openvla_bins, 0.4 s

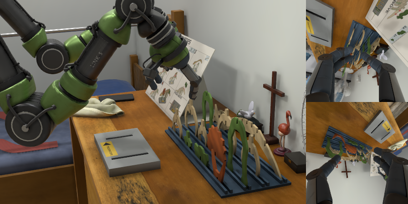R 49 -34 1037, 12 65 75, -86 -31 41, 80, tips 0 -49 145, 12 48 147, -12 48 147. L 68 -123 1493, 21 98 -4, 83 -15 54, 18, tips 0 18 144, 12 -18 146, -12 -18 146. Base. Camera 593, -4 -95 -32

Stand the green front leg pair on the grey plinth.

128 128 128 128 128 128 162 128 128 128 128 128 128 128 128 128 186 158 101 147 168 141 8 128 116 124 128 137 125 128 137 125 128 128 128
